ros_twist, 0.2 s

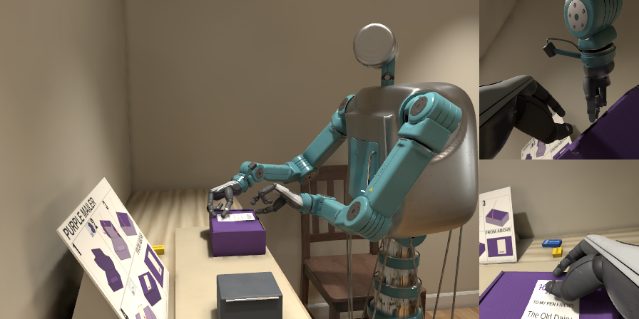R 572 -65 98, 14 78 -61, 99 -17 0, 5, tips 16 33 124, 15 61 125, 6 44 74. L 453 -47 123, 90 13 -42, -43 1 -90, 7, tips 14 -30 124, 15 -61 125, 7 -43 74. Base. Camera 674 1186 456, -13 -98 -15, -99 13 0

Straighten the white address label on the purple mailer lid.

right_twist: {linear: {x: 0.000, y: 0.000, z: 0.000}, angular: {x: 0.00, y: 0.00, z: 0.00}}
right_gripper: {position: 0.007}
right_thumb: {thumb_x: 0.000, thumb_y: 0.000, thumb_z: 0.000}
right_index: {index_x: 0.000, index_y: 0.000, index_z: 0.000}
right_middle: {middle_x: 0.000, middle_y: 0.000, middle_z: 0.000}
left_twist: {linear: {x: 0.009, y: 0.169, z: 0.061}, angular: {x: 0.06, y: 0.20, z: -0.63}}
left_gripper: {position: 0.005}
left_thumb: {thumb_x: 0.001, thumb_y: -0.006, thumb_z: -0.002}
left_index: {index_x: 0.000, index_y: 0.000, index_z: 0.000}
left_middle: {middle_x: 0.000, middle_y: 0.000, middle_z: 0.000}
cmd_vel: {linear: {x: 0.000, y: 0.000}, angular: {z: 0.00}}
